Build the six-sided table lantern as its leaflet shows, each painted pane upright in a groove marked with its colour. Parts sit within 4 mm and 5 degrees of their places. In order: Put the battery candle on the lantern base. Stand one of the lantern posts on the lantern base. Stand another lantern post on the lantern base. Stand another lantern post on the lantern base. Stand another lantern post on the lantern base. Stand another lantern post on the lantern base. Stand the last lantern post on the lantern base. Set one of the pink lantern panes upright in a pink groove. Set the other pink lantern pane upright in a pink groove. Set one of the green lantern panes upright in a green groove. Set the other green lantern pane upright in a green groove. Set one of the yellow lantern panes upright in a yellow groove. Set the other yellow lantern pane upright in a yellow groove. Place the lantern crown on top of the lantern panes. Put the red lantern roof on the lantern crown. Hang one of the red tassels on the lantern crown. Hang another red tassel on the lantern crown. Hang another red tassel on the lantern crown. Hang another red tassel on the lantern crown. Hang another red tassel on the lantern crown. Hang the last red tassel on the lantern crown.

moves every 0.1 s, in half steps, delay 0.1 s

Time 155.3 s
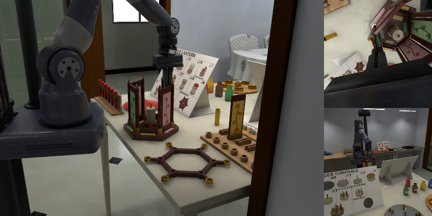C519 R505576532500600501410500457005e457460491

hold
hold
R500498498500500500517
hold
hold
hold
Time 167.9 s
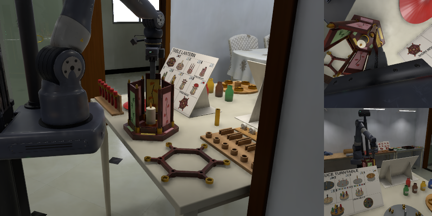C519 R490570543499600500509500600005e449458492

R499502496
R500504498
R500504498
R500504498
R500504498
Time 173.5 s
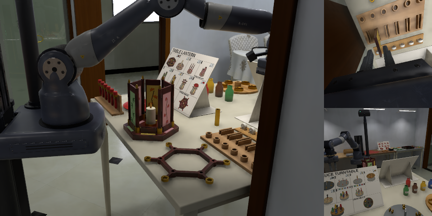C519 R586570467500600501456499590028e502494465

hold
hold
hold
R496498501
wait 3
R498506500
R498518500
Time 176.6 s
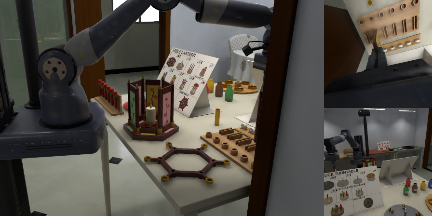C519 R581564469500600500459500591005e500489466

R420428531500512500500
R412436532500514502500
R409444535500514502500
R407450535500514502500
R405452536500514502500
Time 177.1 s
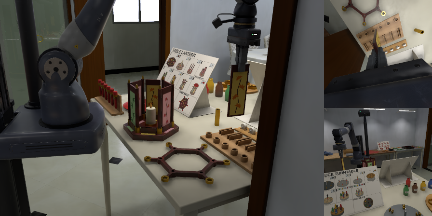C519 R559546478500600500470500595005e479468469

R403456538500514500500
R401458538500516500500
R401462538500516502500
R401464538500516502500
R401468538500516502500
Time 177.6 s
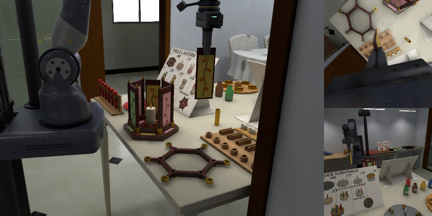C519 R530534490500600500485500599005e450453470

R399470539500516502500
R399472539500514502500
R401474538500514502500
R399478539500516500500
R403482538500516500500
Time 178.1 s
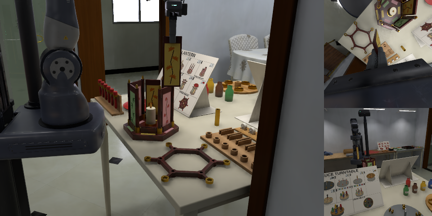C519 R505527499500600499498501600005e432450467

R416488532500514502500
R436496526500510502500
R459502518500506502500
R475506509500504502500
R491506504
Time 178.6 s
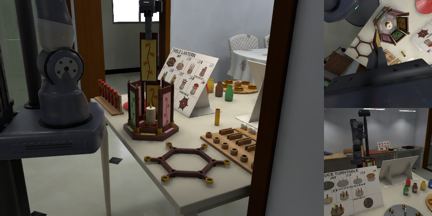C519 R487526506500600499508501600005e419450460

R498502500
hold
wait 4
R502500498
hold
hold
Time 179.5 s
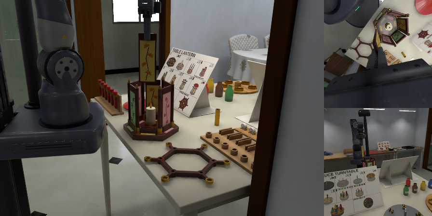C519 R487527507499600499508501600005e419450460

R500500500
hold
R500506498502500500500
R501516496504500497500
R502532498
R500556498
R500576500
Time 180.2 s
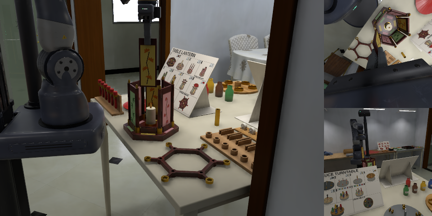C519 R487532507501600501508499600005e419450460

R502590500
R502598500
R500600498
R500590498
R500576498
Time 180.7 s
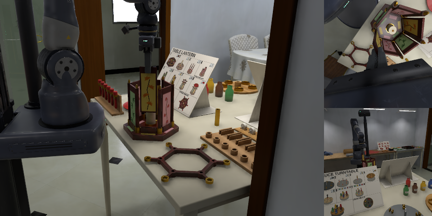C519 R487560506500600500508500600005e431450468

R500558498
R500538498
R500518498
R500506500
hold
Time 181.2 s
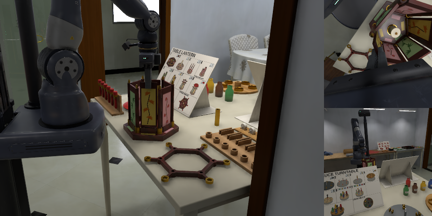C519 R487570506501600500508499600005e437451472

hold
R500498498
hold
R499500496
R497502496
R497502496
R500504498
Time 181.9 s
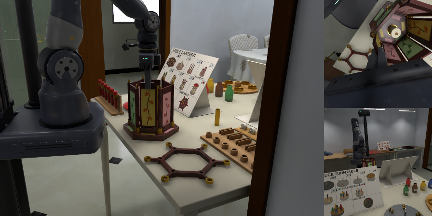C519 R487570506501600501508499600005e438451472

R500504498
R500504498
R500506498
R500506498
R500506498
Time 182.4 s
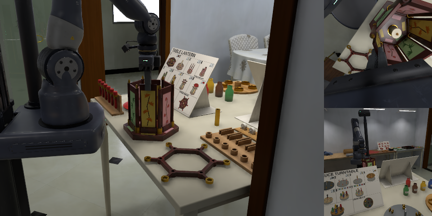C519 R487572506500600500508500600005e438451473

R500508500
R500510500
R500510498
R500508498
R500510498
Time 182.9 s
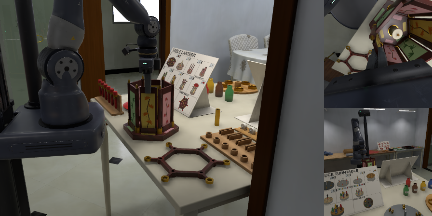C519 R487574506500600500508499600005e440451474

R500510498
R500508500
hold
R500500498
hold
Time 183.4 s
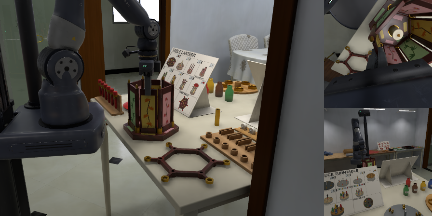C519 R487576506500600500508500600005e442452475

hold
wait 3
R500500498500500500517
hold
hold
hold
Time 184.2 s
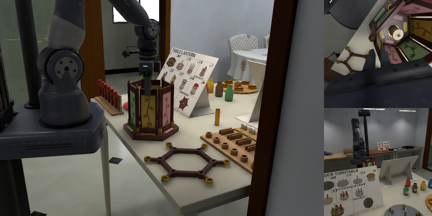C519 R487576506500600501509499600022e442452475

hold
hold
hold
hold
hold
R500488500
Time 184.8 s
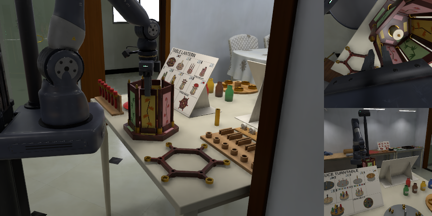C519 R487576506500600500509499600022e442452475

R500474498
R499458496
R505446493500500500503
R518448485
R533462470500500500510
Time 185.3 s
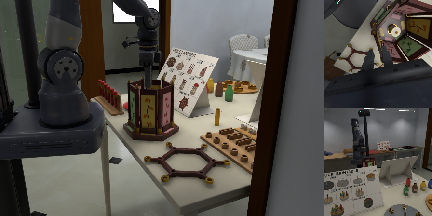C519 R488566505501600501508499600025e436450471

R555480453
R568498441498498500507
R574516436
R572530436
R570542438
